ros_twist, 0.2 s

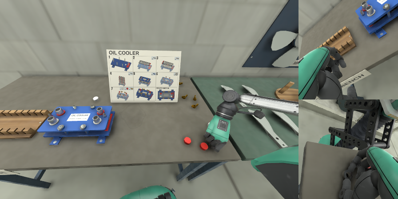R 252 -371 845, 0 -1 -100, -73 68 -1, 7, tips 18 31 106, 18 62 107, 7 43 66, -9 41 58, -21 40 53. L 299 467 978, 1 -1 -100, -99 17 -1, 28, tips 16 -17 107, 16 -76 107, 7 -44 74, -10 -40 66, -22 -39 60. Base. Head -15 36. Camera 140 -22 1297, 70 -21 -68, -26 -97 3

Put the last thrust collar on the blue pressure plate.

right_twist: {linear: {x: 0.004, y: 0.007, z: 0.035}, angular: {x: 0.00, y: 0.00, z: 0.00}}
right_gripper: {position: 0.000}
right_thumb: {thumb_x: -0.002, thumb_y: 0.006, thumb_z: 0.000}
right_index: {index_x: 0.000, index_y: 0.000, index_z: 0.000}
right_middle: {middle_x: 0.000, middle_y: 0.003, middle_z: -0.008}
right_ring: {ring_x: 0.000, ring_y: 0.000, ring_z: 0.000}
right_little: {little_x: 0.000, little_y: 0.000, little_z: 0.000}
left_twist: {linear: {x: 0.000, y: 0.000, z: 0.000}, angular: {x: 0.00, y: 0.00, z: 0.00}}
left_gripper: {position: 0.028}
left_thumb: {thumb_x: 0.000, thumb_y: 0.000, thumb_z: 0.000}
left_index: {index_x: 0.000, index_y: 0.000, index_z: 0.000}
left_middle: {middle_x: 0.000, middle_y: 0.000, middle_z: 0.000}
left_ring: {ring_x: 0.000, ring_y: 0.000, ring_z: 0.000}
left_little: {little_x: 0.000, little_y: 0.000, little_z: 0.000}
cmd_vel: {linear: {x: 0.000, y: 0.000}, angular: {z: 0.00}}
head: {pan: 0.00, tilt: 0.00}
